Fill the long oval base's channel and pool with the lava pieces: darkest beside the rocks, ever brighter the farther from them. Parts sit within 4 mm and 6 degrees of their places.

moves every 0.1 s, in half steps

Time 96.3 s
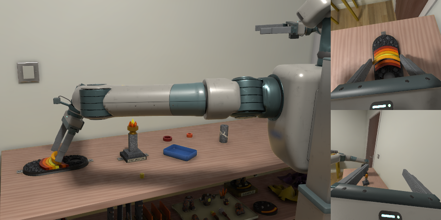C515 R599503611401507512511492599128e728555593 L393628548459589480456500590103e451556482

hold
hold
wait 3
L506496499
hold
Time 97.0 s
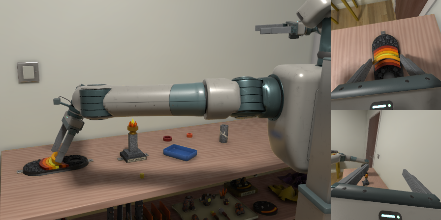C515 R599503611401507512511492599128e728555593 L393628548459589480456500590103e451556482

hold
hold
hold
L501496498
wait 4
L502498501
L502500501
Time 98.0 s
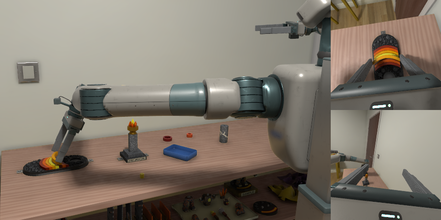C515 R599503611401507511511492599128e728555593 L393628548459589480456500590103e451556482

L502504501
L501508498
L501510498
L501510498
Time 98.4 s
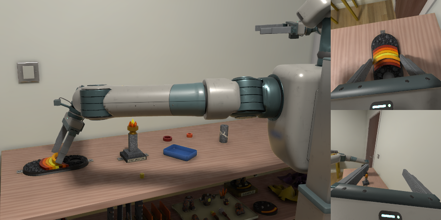C515 R599503611401507511511492599128e728555593 L393630548459589480456500590103e451556483

L503510500
L504510498
L504510498
L502508497
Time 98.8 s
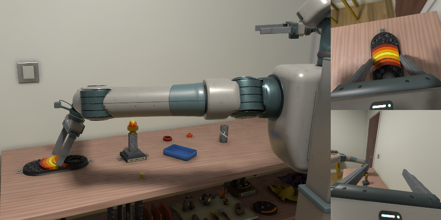C515 R599503611401507511511492599128e728555593 L393632548459589480456500590103e451557483

L501504498
hold
L501500498498500499500
hold
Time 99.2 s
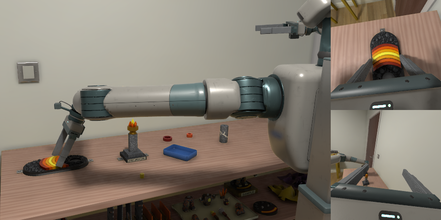C515 R599503611401507512511492599128e728555593 L393633548459589480456500590103e451557483

hold
hold
L501498498500500500500
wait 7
L501498498500500500510
L501498498500500500509
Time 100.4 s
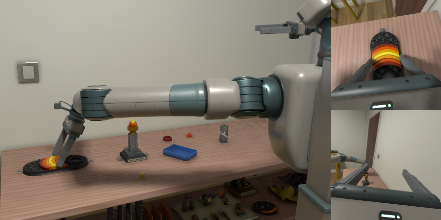C515 R599503611401507511511492599128e728555593 L393633548459589480456500590103e451557483

hold
L503496500
L504492498
L503482500
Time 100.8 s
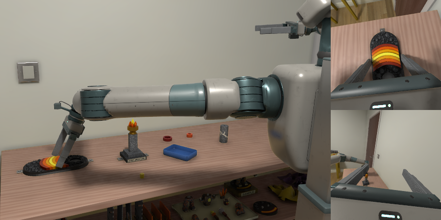C515 R598503611401507511511492599128e728555593 L393633548459589480456500590112e451557483

L505470496500502500500
L518462496500514500500
L537462490500528500500
L559468487500546500500
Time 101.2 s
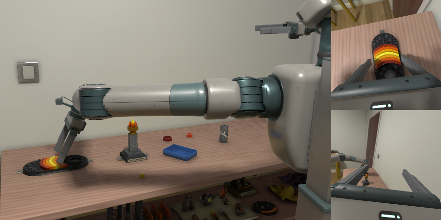C515 R598503611401507511511492599128e728555593 L396628548458589483463500593112e451555479

L577476483500560500460
L589486481500568500460
L591492480500572500460
L593498482498572499460
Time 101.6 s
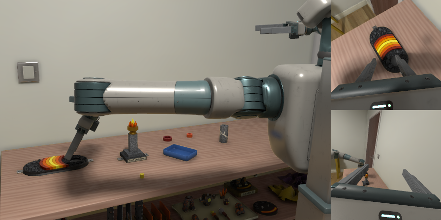C515 R599503611401507511511492599128e728555593 L410625545454589501502500600060e453547462

L593498482500574497500
L596498481500574497500e526466415
L597498480501572498500e529468417
L597498480501572498500
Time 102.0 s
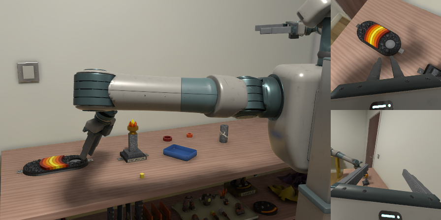C515 R599503611401507511511492599128e728555593 L427625542459589521545500589032e457540446

L597498480501572498500
L597498480500572497500
L597498480501574498500
L597498480501574498500
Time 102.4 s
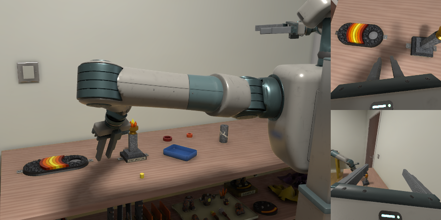C515 R599503611401507511511492599128e728555593 L444625538472589536579500561032e463533435

L598498478501572498500
L598498478500572500500
L597498477500572500500e522466477
L598498475500572500500e519468484
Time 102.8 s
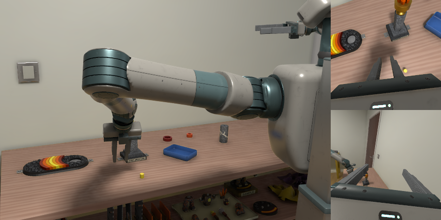C515 R599503611401507511511492599128e728555593 L461625535490589545598501520032e468526428

L595498476501570498500e514474491
L587502477501564498500e508480496
L574504480501556498500e502492504
L556512484500542500500e496502505
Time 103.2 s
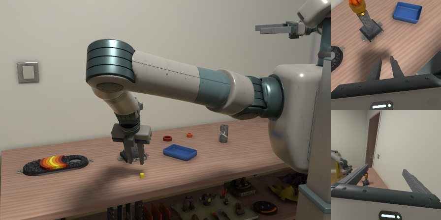C515 R599503611401507511511492599128e728555593 L476625531509589546598500481032e470522426

L540518490500530500500
L525518493
L512512497498508499500
L505504496
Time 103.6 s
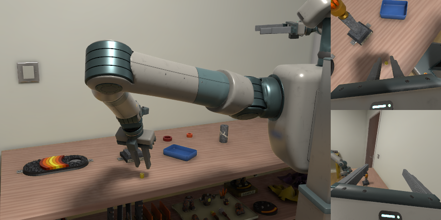C515 R598503611401507511511492599128e728555593 L481628529515589544595500468032e469524428

hold
hold
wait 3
L501500498
hold
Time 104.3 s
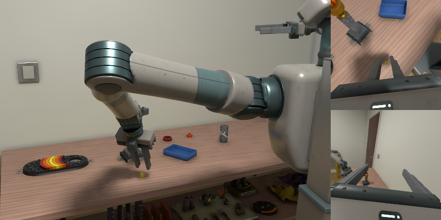C515 R599503611401507512511492599128e728555593 L481629529515589543594500467032e469524428

hold
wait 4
L500508497
L496520495502500501500
L496526495
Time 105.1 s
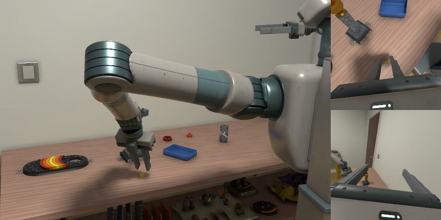C515 R599503611401507512511492599128e728555593 L481630529515589543594500467032e469524428

L498524496
L501516498
L502510497
L502504497
